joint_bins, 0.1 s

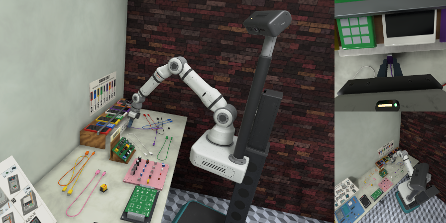R joints 0 51 91 10 25 -27, 700 22 836, 22 8 -97, 32 -95 0, 15. Torso joints 532. Base. Camera -156 1207 1549, 40 -84 -37, -87 -47 12

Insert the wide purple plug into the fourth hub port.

127 129 127 126 128 130 0 128 128 128 128
